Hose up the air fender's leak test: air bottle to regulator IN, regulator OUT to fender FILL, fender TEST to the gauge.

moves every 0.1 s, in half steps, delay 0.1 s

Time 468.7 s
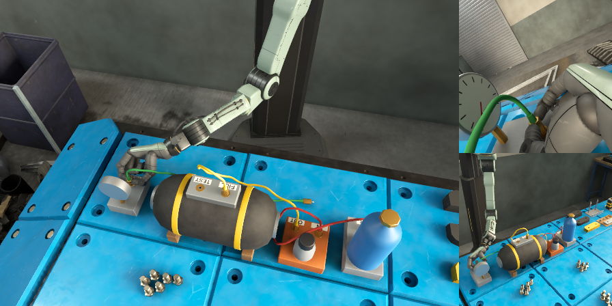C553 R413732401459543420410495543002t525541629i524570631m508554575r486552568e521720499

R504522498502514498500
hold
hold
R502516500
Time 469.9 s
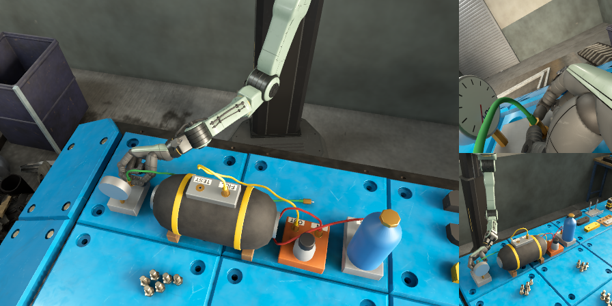C553 R413731401454544423413496549002t523541629i525570631m508554575r486553566e521720498

Rt502524486i504476483
Rt503526484i505474481m500500501
R500500500r500500501
R500502500t502520489i504479487
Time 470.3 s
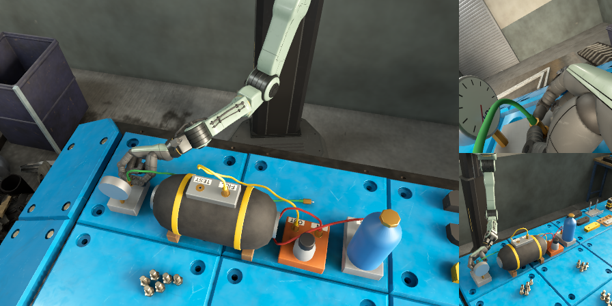C553 R413731401454544423413496549002t522541629i525570631m508554575r486552567e521720498

R500504500t501507497i502492496m500500499r500499500
Rt501500500i501500500m500500499r500500499
Rt501499500i501501500
Rt500499500
Ri500501500
R500502500t499497500i499503500
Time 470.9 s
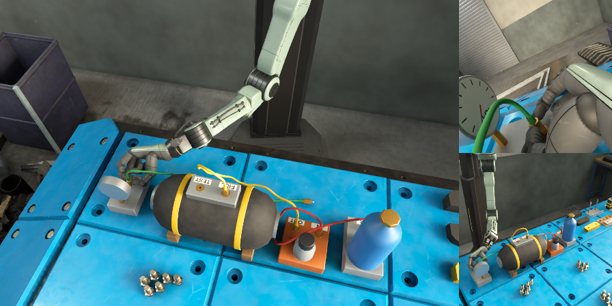C553 R413731401454544423413496549005t523539629i525572632m508554575r486552566e521720498

Rt500493500i499507499m500499504r500498504
Rt499492500i498508498m500499507r500498506
Rt500497500i499504499m500501509r500499506
Rt500501500m500500507r500499507
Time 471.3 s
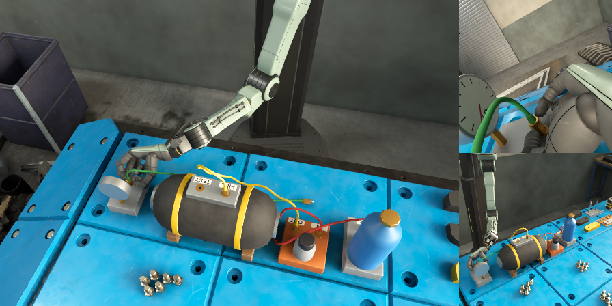C553 R413732401454544423413496549015t522532629i524579630m508553580r486550571e521720498

Ri500499500m500500507r500499506
Ri500499500m500499505r500499506
Rm500499504r500499504
hold
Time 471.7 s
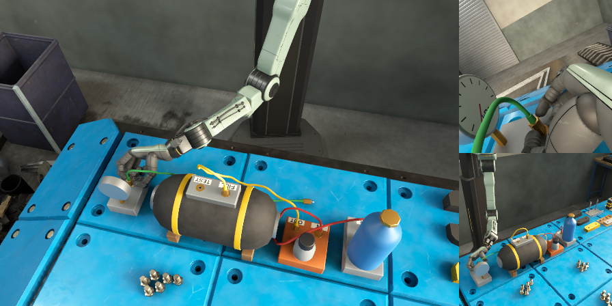C553 R413732401454544423413496549012t522534629i523579631m508553588r486549578e521720498

hold
R504494506
R508488512
R515482525
R521476539
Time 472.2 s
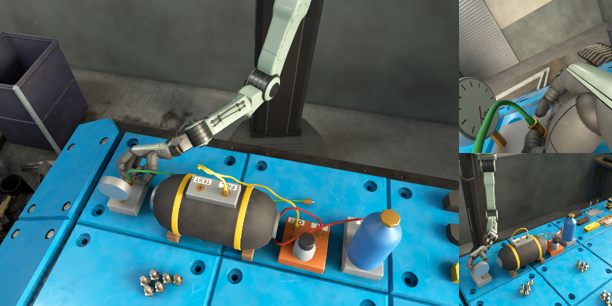C553 R414730402454544423413496549012t522534629i523579631m508552589r486548580e522720499

R528476557
R536478569500498500500
R547482576504494498500
R559486574508492498500
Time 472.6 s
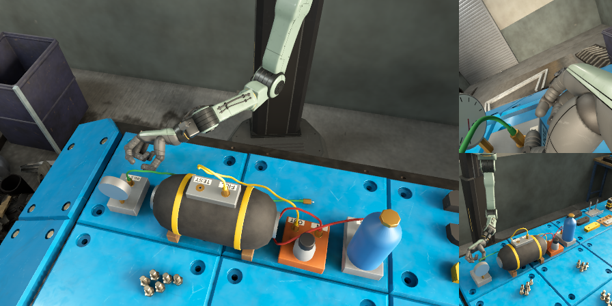C553 R420725414455545423413496549012t522534629i523579631m508552589r486548580e528725508

R576488565510486496500
R588488551514480492500
R597486539520474493500
R601488529522468493500
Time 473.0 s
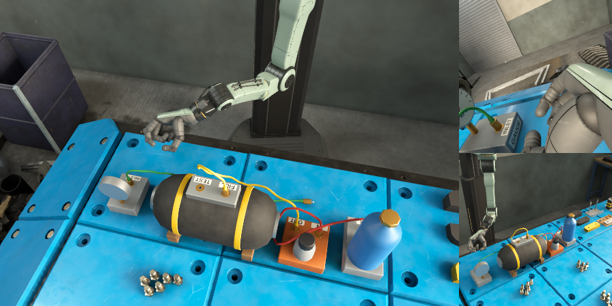C553 R437723429464552423408495539012t522534629i523578631m508552589r486548580e540730522

R603490520522464493500
R604492510522462493500
R606494502522460495500
R604496494522456497500
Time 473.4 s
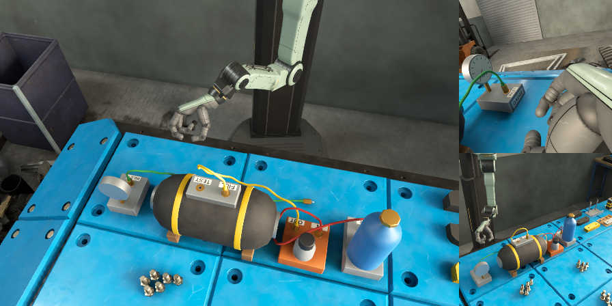C553 R460721434486566427401495515012t522534629i523578631m508552589r486548580e548731530

R603498486520454497500
R601500479518452497500
R599502473518450499500
R595504467516450501500
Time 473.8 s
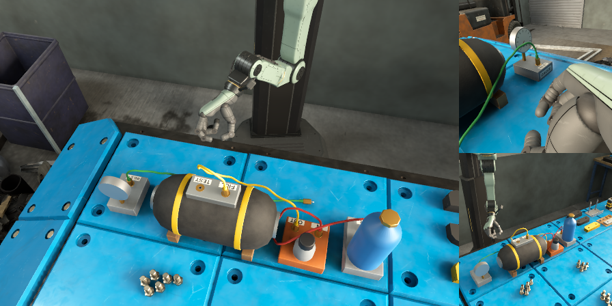C553 R484721432510577437402497481012t522534629i523578631m508552589r486548580e550731532

R591504459514450502500
R590506455514448502500
R586508449512446502500
R584510445508448504500
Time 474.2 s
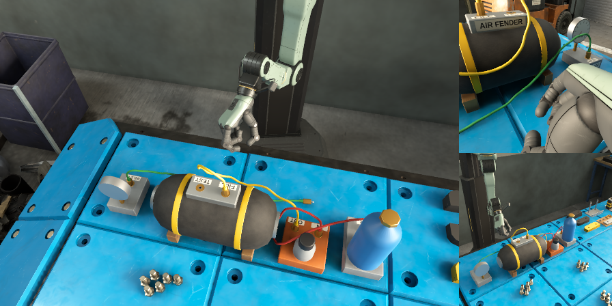C553 R505722425528584454416499446012t522534629i523578631m508552589r486548580e547731528

R580510437506448504500
R578512431504446506500
R575514423502446506500
R573516416502448506500
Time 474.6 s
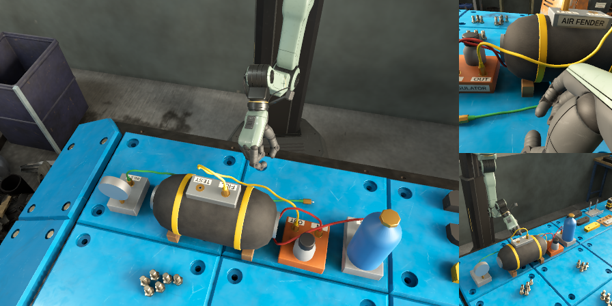C553 R524724412539588472444499417012t522534629i523578631m508552589r486548580e543729517

R567522416500452506500
R561528422498458506500
R548534438496468504500
R533538457496478502500
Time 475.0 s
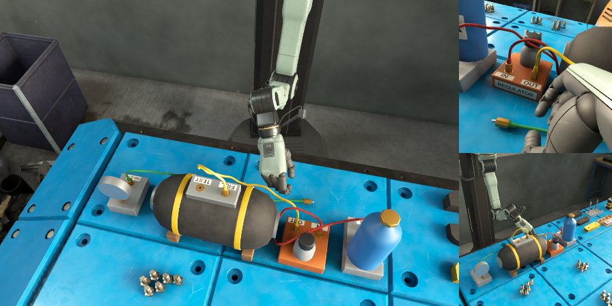C553 R539729396541590488477498403012t522534629i523578631m508552589r486548580e540726502

R519534477498488502500
R508522490
R502512498
hold
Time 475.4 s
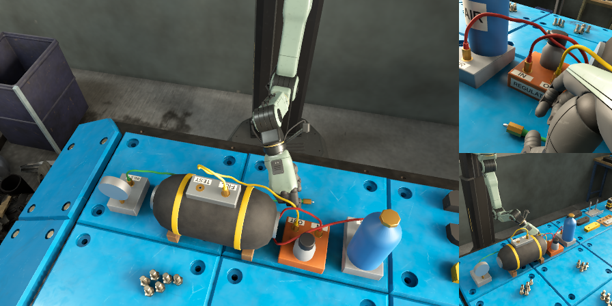C553 R544736390541591492488497401012t522534629i523578631m508552589r486548580e541725499

hold
hold
R506506498
R514514496
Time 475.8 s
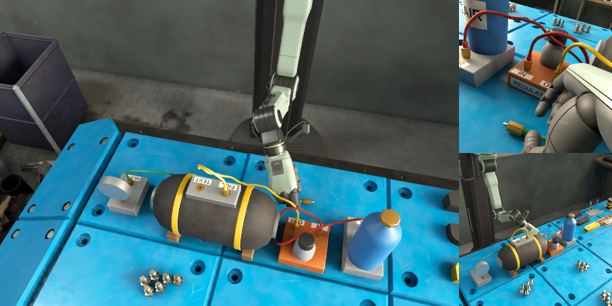C553 R544737390541591491488496401012t522534629i523578631m508552589r486548580e541725500

R522522497
R524526497
R518526499
R508522500
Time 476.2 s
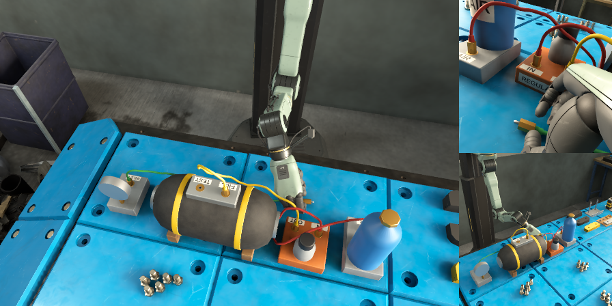C553 R548742389541591492488496401012t522534629i523578631m508552589r486548580e543726501

R502518500
R502510500
R502508500
Rt499500500i500498500
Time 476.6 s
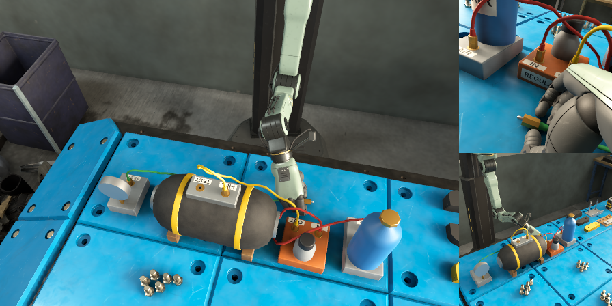C553 R549745389541591491488496401011t523535628i523578631m508552589r486548580e543726503

R500506500t499503501i500495500
hold
Rt499503501i501495500
Ri501495500
Rt499501501i501495500
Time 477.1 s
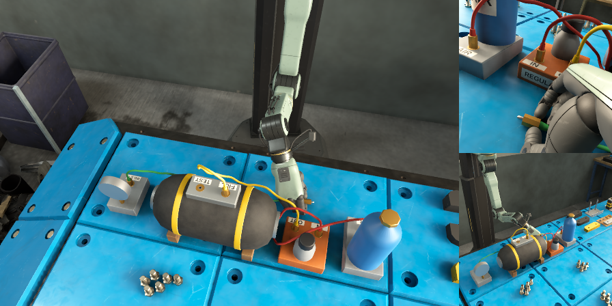C553 R549745389541591491488496401005t523538628i524574631m508552589r486548580e543726503

Rt499498500i500499499
Rt500504498i501494497m500500498r500500497
Rt500508497i502490495m500500496r500500496
Rt500509497i502489495
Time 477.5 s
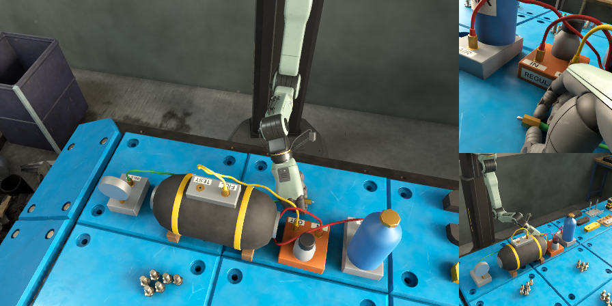C553 R549745389541591491488496401004t523539628i524571630m508552589r486548579e543726503

Rt500509497m500500496r500500496
Rm500500496
Rm500500496r500500497
Rm500500496r500501497
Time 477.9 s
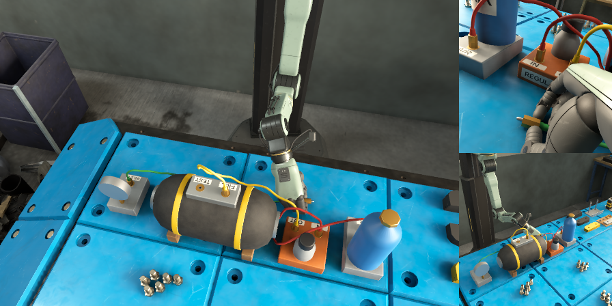C553 R549745389541591491488496401002t523540627i525569630m508552584r486548574e543726503

hold
Rt500511496i501489495m500500496r500501497
R500498500t500514494i502486493r500501497
R500492502t501514494i503486492m500501497
